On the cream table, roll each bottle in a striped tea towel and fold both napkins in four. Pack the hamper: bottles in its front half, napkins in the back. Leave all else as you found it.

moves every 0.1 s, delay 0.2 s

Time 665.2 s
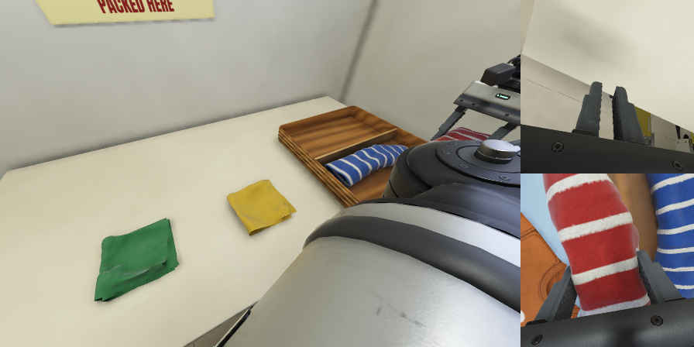C546 R612565330478597490456500590061e613520265 L394572228500600499575500566014e393525157 E457546

hold
hold
hold
R500501500
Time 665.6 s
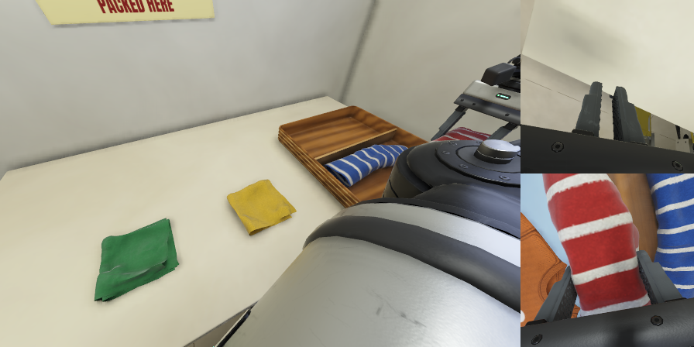C546 R612564330478597490456500590061e613520265 L394572228500600499575500566014e393525157 E457546

R500504500
R500507500
R500508499
R500511499
R500513500
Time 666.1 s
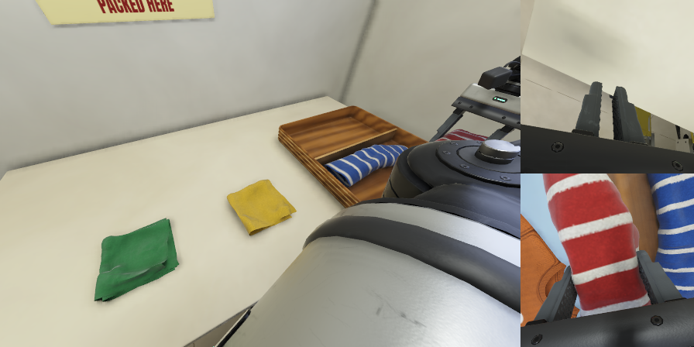C546 R612567330478597490456500590061e613521264 L394572228500600499575500566014e393525157 E457546

R500513502
R498513503
R497512505
R497511507
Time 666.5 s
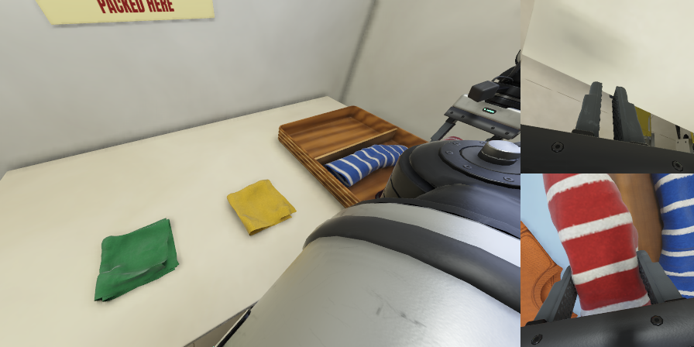C546 R612573330478597489456500590061e613523265 L394572228500600499575500566014e393525157 E457546

R497511508
R496511508
R496511508e501508509
R496510508
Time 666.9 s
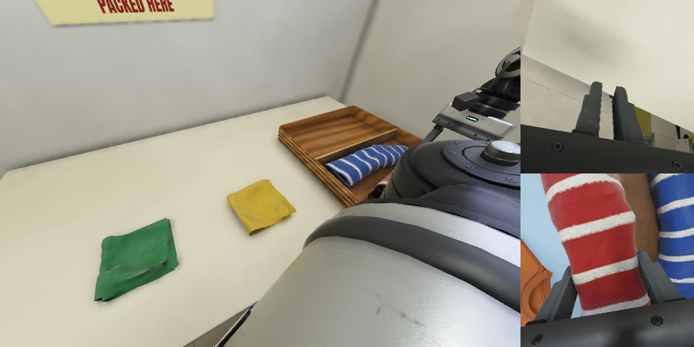C546 R610578333478597489456500590061e614524268 L394572228500600499575500566014e393525157 E457546

R496511508
R496511507
R497511506
R497512506
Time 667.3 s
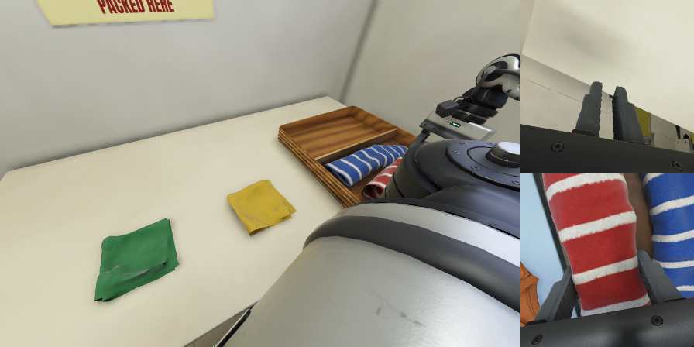C546 R608584337478597489456500590061e614527271 L394572228500600499575500566014e393525157 E457546

R497513506
R498512505
R498511504
R498509503
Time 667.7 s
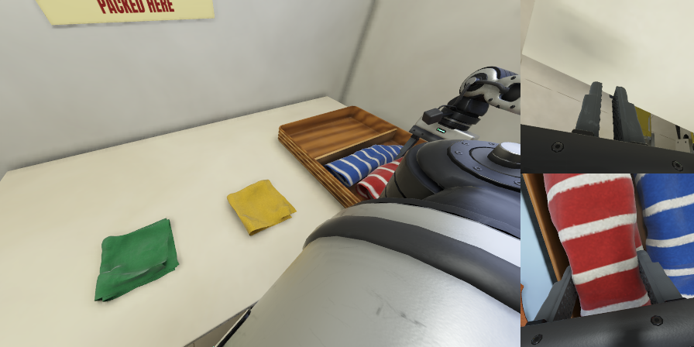C546 R607590339478597489456500590061e614529274 L394572228500600499575500566014e393525157 E457546

R499506502
R500504502
hold
hold
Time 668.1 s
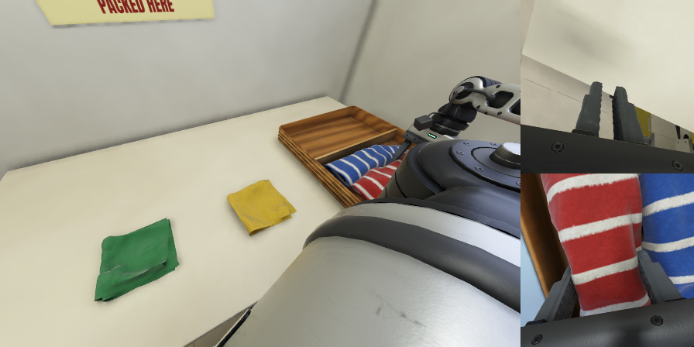C546 R606593341478597490456500590061e614530275 L394572228500600499575500566014e393525157 E457546

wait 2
R500500500
R500501500
R500502500
hold
R500502501
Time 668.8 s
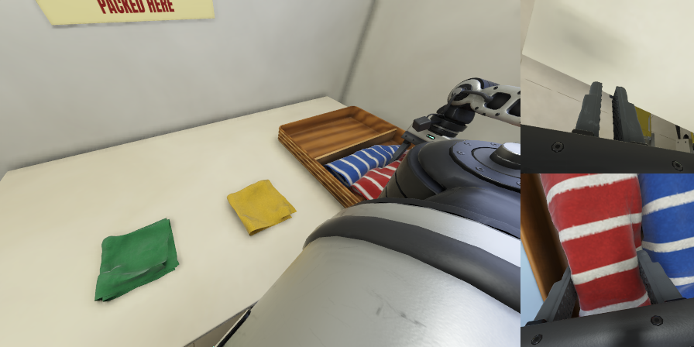C546 R607594341478597490456500590061e614530275 L394572228500600499575500566014e393525157 E457546

R499503501
R499504501
R500499500
hold
hold
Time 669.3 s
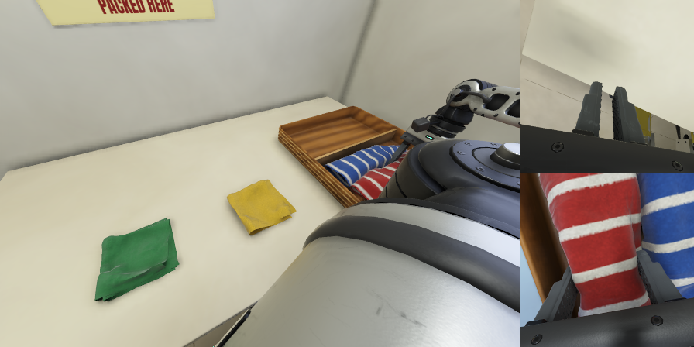C546 R607594341478597490456500590061e614530275 L394572228500600499575500566014e393525157 E457546

R500500500
hold
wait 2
R500500500499500500510
R500500499499500500509
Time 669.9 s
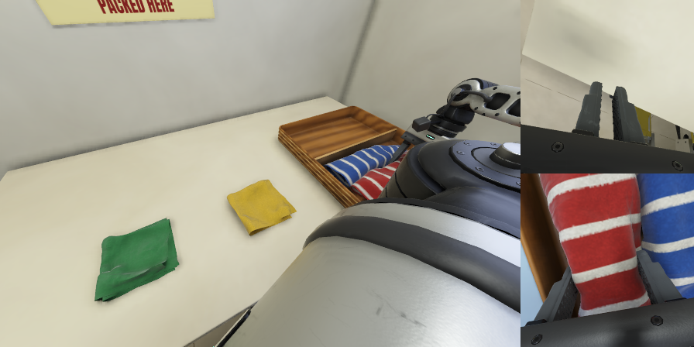C546 R606594341478597490456500590061e614530275 L394572228500600499575500566014e393525157 E457546

hold
hold
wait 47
R500500500500500500504
hold
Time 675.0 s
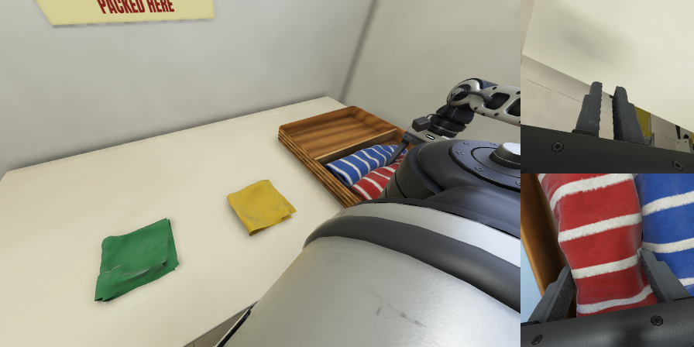C546 R606594341478597489456501590070e614529276 L394572228500600499575500566014e393525157 E457546

hold
hold
R500500500500500500505
R501500499
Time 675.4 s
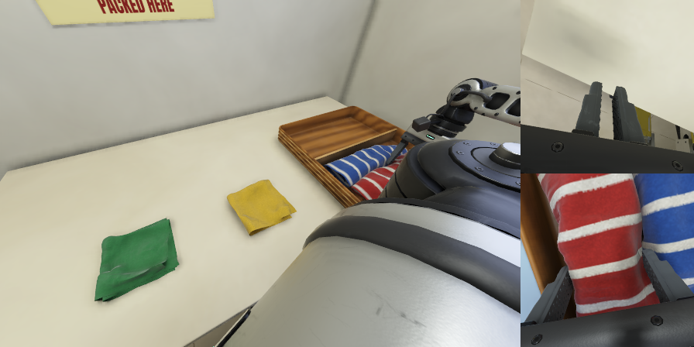C546 R606594341478597489456501590074e614529276 L394572228500600499575500566014e393525157 E457546

hold
hold
hold
R500497501
R501493501
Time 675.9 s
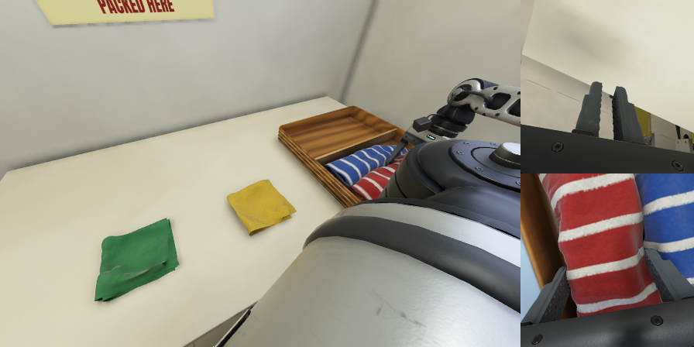C546 R607594340478597489456501590079e614529275 L394572228500600499575500566014e393525157 E457546

R503489501
R504485501
R504480502
R504477503
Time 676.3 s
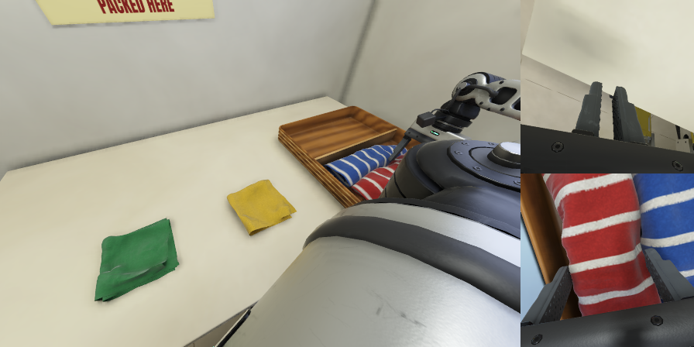C546 R608589341478597489456500590079e614528276 L394572228500600499575500566014e393525157 E457546

R503476503
R500476502501500499500
R494478501501500498500e500497499
R489480499501500497500
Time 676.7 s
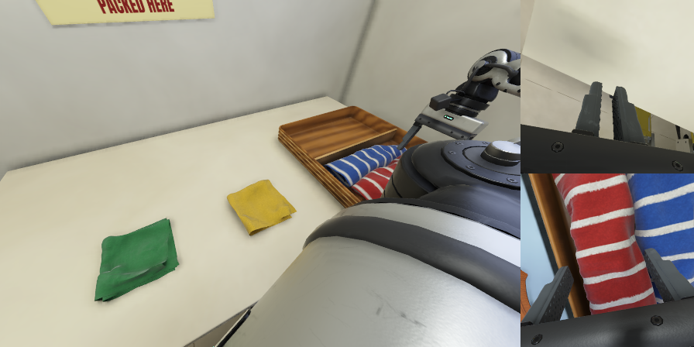C546 R609579342479597490456500590079e613524276 L394572228500600499575500566014e393525157 E457546

R485482499502500497500
R483484498502500497500
R482485498501500497500
R482485498501500497500
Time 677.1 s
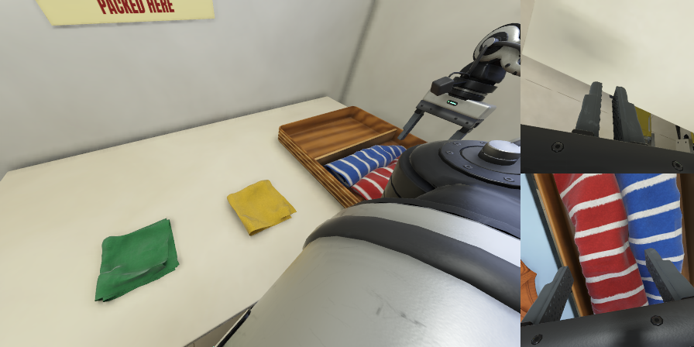C546 R603571342483598492456500590079e613523274 L394572228500600499575500566014e393525157 E457546

R481485498502500496500
R482485498502500496500
R484487498501500497500
R487489499501500498500
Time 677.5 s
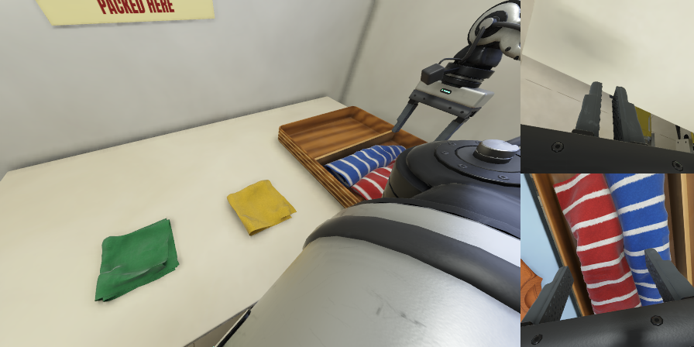C546 R595564341490599494456500590079e613520273 L394572228500600499575500566014e393525157 E457546

R490492500501500499500
R493495499
R497497499500500500500
R499499500
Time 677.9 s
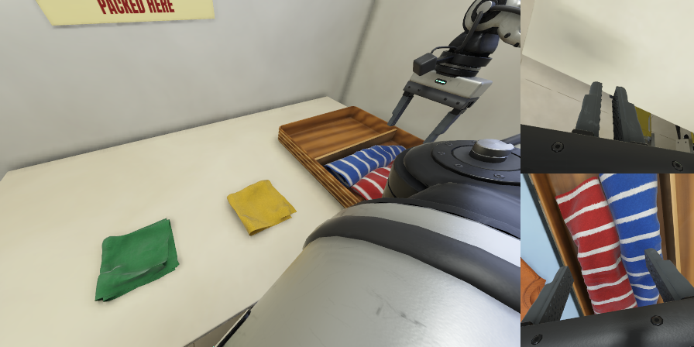C546 R590560340492600496456500590079e613519274 L394572228500600499575500566014e393525157 E457546

hold
hold
R495501500500502499500
R488501499500504499495
R480501499501506499500
